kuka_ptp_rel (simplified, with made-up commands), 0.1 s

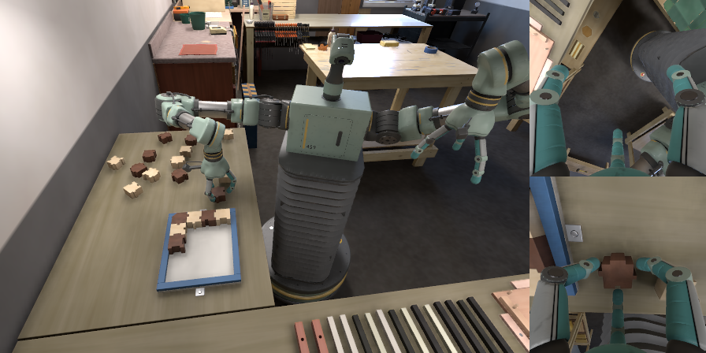R joints 108 77 -98 136 -119 115 28, 318 -344 33, 0 0 -100, -99 12 0, 60, tips 0 -38 147, 33 20 147, -33 19 146. L joints 152 57 -108 110 -104 145 -92, 318 310 291, 0 0 -100, 0 -100 0, 142, tips 0 82 147, 71 -41 147, -71 -41 147. Torso joints 251. Base. Camera 982 -50 703, -75 -14 -64, -21 98 3

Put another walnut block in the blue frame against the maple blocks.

R: GRIP(33.9)
R: SET_thumb({thumb_x 0.0, thumb_y 2.1, thumb_z 0.0})
